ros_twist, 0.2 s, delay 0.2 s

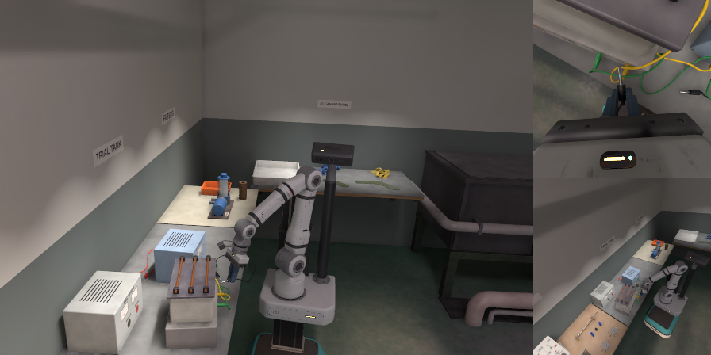R 278 -226 121, 16 -20 -97, -74 -67 1, 13. Base. Camera 1695 119 1048, -94 -14 -31, -16 99 4

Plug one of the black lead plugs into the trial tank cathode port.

twist: {linear: {x: 0.119, y: 0.040, z: -0.066}, angular: {x: 0.03, y: 0.00, z: -0.68}}
gripper: {position: 0.000}
cmd_vel: {linear: {x: 0.000, y: 0.000}, angular: {z: 0.00}}
